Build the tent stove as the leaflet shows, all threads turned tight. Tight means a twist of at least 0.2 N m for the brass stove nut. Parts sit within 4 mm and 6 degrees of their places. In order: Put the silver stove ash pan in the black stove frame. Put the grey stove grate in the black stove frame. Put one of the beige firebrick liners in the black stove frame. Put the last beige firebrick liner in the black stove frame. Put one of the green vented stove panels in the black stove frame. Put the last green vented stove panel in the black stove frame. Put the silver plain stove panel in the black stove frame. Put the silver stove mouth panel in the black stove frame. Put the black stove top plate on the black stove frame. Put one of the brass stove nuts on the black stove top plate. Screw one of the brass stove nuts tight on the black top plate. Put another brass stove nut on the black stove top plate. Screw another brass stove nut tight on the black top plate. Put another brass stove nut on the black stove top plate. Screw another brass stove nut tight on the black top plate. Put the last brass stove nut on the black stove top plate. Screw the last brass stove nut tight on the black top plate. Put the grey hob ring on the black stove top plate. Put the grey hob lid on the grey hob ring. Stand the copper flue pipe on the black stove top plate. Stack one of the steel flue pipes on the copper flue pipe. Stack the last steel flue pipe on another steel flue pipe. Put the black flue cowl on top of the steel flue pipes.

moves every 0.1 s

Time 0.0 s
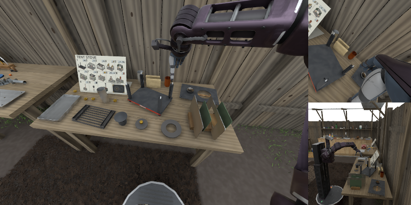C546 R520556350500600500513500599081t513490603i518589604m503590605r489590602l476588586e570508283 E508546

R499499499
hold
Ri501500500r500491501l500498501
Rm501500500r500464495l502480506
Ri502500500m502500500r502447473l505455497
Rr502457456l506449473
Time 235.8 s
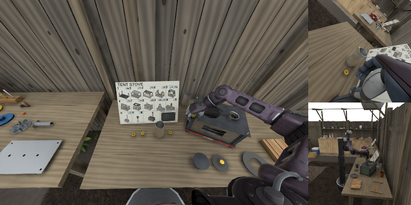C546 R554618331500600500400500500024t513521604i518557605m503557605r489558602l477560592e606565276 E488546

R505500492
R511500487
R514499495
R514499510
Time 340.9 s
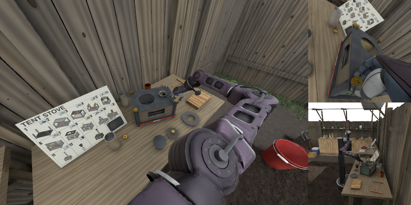C546 R537618367499600500401500517016t513525604i520554605m505555604r492534554l482533549e584563306 E448546

Rt505538478i497479491m500479490r500500498
R498499501500505500500r500500498l501500498
R498499501500510500500r500500498l500500498
R498499501500513499500t505536480i497482493m500481491r500500498
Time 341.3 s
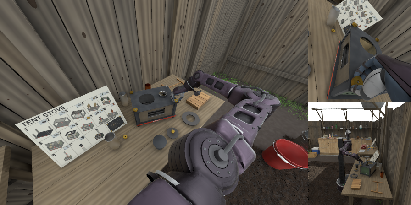C546 R537618367499600500402500522016t512526604i520552605m504555605r492534551l483533546e585563305 E448546

R498499501500514499500t506534482i497483493m500482491r500500498l500500498
R498499501500514500500t506532484i497484494m502484493r500501498l500501498
R498499501501514500500t506529486m504488494
R498499501501514500500t506528487i496485494m503488494r500501499
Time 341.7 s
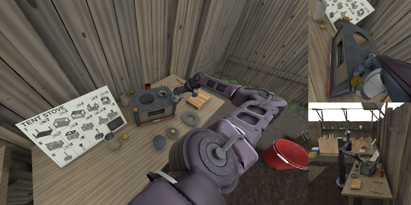C546 R537618368500600499407500537014t511526604i522553605m502553604r492534549l482533544e586562302 E448546

R498499501500514500500t506526489i496486495m502488495r500501499l500501499
Rt507525490i496487495
R498499501500505500500t508524490m501488495
Rr499501499l500501500
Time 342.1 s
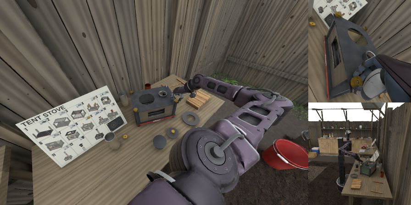C546 R537618368500600500413500550015t509525604i522553605m504554605r492535548l482534543e588561301 E448546

Rt509524490m500489495
hold
Rt510525490m500488495
Rt510526489i496486495
R498499501500505500500
R498500500500512500500
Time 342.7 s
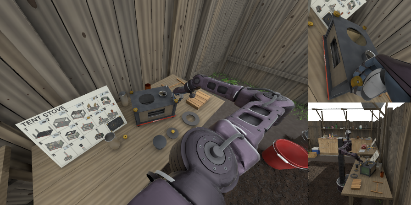C546 R537618367500600499415500553015t509525604i522552605m504554605r491536547l482535543e588561300 E448546

R498499500500514500500t511527488
hold
R498500501500504500500t513526489m501487494
hold
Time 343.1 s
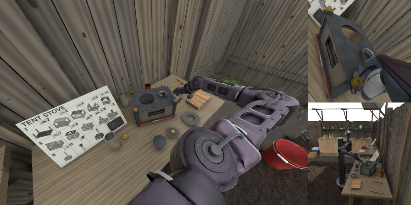C546 R536618367499600499421500561015t508525604i521552605m505555605r491536547l482535543e589559299 E448546

hold
hold
Rt512526488m499489495
R497499498500502499500
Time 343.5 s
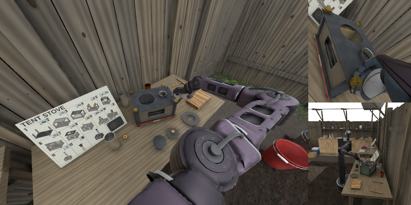C546 R536618368499600500422500562016t510525604i520553605m506554604r491536547l482535543e588559299 E448546

R498500498500508499500t512528488i497485494e501501498
R498500498500514500500t513530486i497484493m499487494
R498499498500512500500t513531485i497483493
R498499498500506500500t514531485
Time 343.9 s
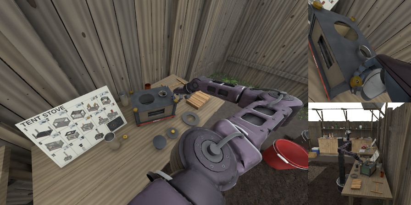C546 R537618367500600500430500572016t509525604i521553605m507554604r491536547l482535543e589558298 E448546

Rt515532485i496483493m498486494
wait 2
Rt516531484i498483493
hold
Rt509517495i499491498m500493498
R497498498t499500500i499500500m500500501
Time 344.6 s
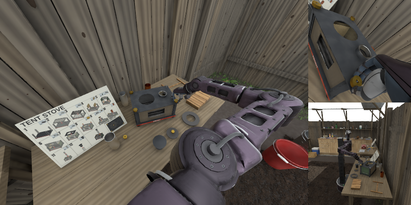C546 R536618367500600500431500572016t509525604i520554605m505554605r491536547l482535543e589558297 E448546

Rt500497500i499502500m500502500
Rt501496500i499504500m500504500
Rt503492500i499509500m500509499r500500501l500500501
Rt504492500i500507500m500509500r501497503l501498504
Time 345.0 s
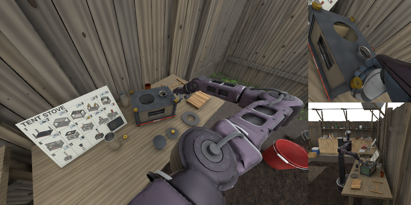C546 R536617367500600500431500572027t509519604i519559606m505559605r491536547l481535543e589558298 E448546

Rt503495500m500504500r500498505l500499503
Rt502499501r500499503l501498504
Rr500500502l500499503
Rt501501500r500500502
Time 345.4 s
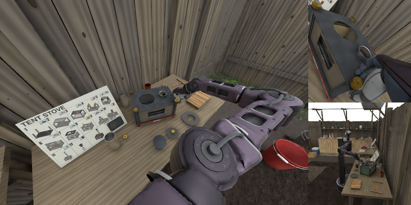C546 R536618367500600500431500572035t512515605i519563605m505563605r492534552l482533548e589558298 E448546

hold
Rr500500502l501500502
Rr500500502
hold
Rr500500501
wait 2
R499495500
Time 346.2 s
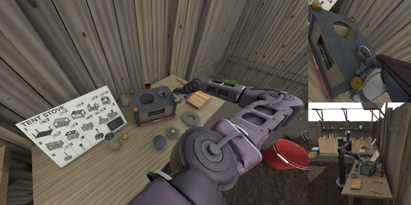C546 R536617367500600500431500572035t513516604i519563605m505563605r492534555l482533550e589558298 E448546

R499490500
R499487499
R499488499
hold
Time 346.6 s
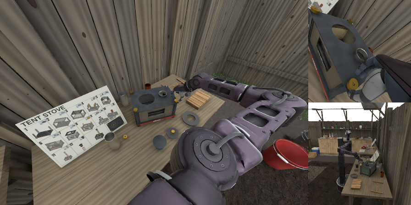C546 R536614367500600500431500572035t513516604i519563605m505563605r492534555l482533550e590557297 E448546

R499497500
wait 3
Ri501501500
Rt500494501i500508501m500504501r500499504
Rt500485501i499517501m499513501r499502523l501498511
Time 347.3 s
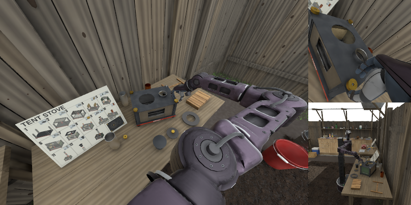C546 R537613367500600500431500572042t513512605i520568606m505565606r492532558l482533551e590557297 E448546

Rt500478500i498520500m498521501r497524543l499508531
Rt500480498i498517497m498521499r498548541l495535539
Rm499514499r499548523l493555522
Rr500534504l493546504
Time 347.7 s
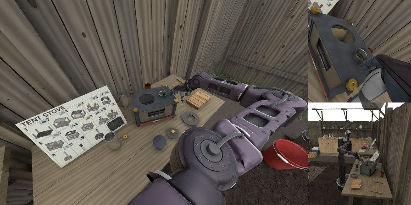C546 R536613367500600500431500572081t512491604i517585605m503588605r489579604l477574591e590557297 E448546

Ri500504499r500516498l499521496
Rr500508498l501505498
R496497498t500512501i500494500m500492500r500493499l502493503
R490489495t500516501i500488500m500488500r500488500l501490504
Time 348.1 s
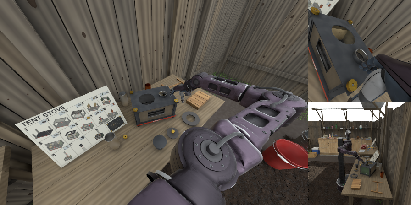C546 R536613367500600500431500572081t513492604i517586605m503588605r489587602l477583588e590557297 E448546

R479483489500499500500t500514501i500488500m500489500r500488500l500489503
R462482481500497500500t500512500i500490500m500488500r500488500l499489501
R447485473500496500500t500506500i500489500m500488500r500488500l499498500e492497514
R438491469500495500500t500505500i500495500m500489500r500495500e488498521
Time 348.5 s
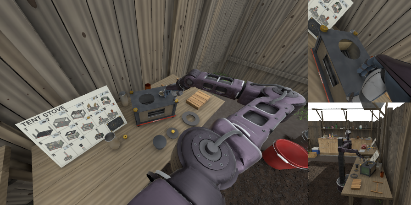C546 R521606359500600500428500570046t513510605i517568605m504569606r489568602l477569592e589555300 E448546

R435496467500495500500t500504500i500495500m500495500r500495500l500499499e483500527
R434499467500494500500t500504500m500497500e476499534
R434499467500494500500t500505499i500496499m500498499e470501538
R435499467500494500500t500501500i500499500m500499500
